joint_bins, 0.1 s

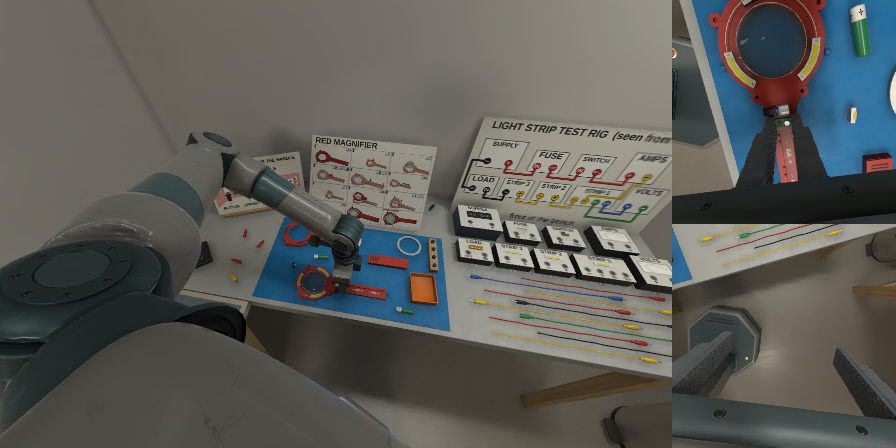R joints -15 124 15 121 -62 72 -145, 449 -427 431, 0 0 -100, 0 -100 0, 128. L joints 66 46 -107 118 -122 69 13, 441 226 19, 0 0 -100, 92 39 0, 19. Torso joints 897. Base. Head 33 50. Camera 119 42 755, 54 35 -77, 55 -84 0

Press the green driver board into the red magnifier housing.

128 128 128 128 128 128 128 255 128 128 128 128 128 128 128 58 128 128 128 128 128 128
